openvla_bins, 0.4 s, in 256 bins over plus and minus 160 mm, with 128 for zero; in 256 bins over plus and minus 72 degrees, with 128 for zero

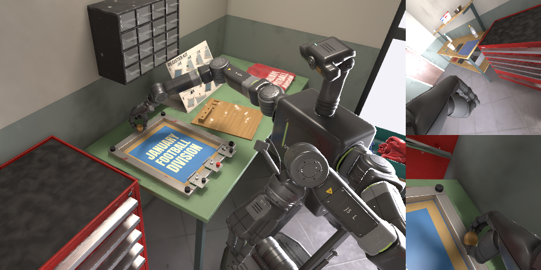R -316 -41 1526, -5 79 61, -100 -9 4, 24, tips 13 25 124, 25 64 125, 6 64 125, -10 41 57, -21 40 52. L 80 226 650, -5 79 61, 87 -27 41, 0, tips 13 -49 121, 21 -45 123, 5 -50 125, -12 -51 122, -28 -88 110. Base. Camera 975, 5 -79 -61

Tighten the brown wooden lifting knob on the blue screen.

128 129 128 127 146 142 25 128 121 132 128 131 129 128 131 130 128 128 128 128 129 127 128 128 128 128 128 128 2 128 128 128 128 128 128 128 128 128 128 128 128 128 128 128 128 128 128
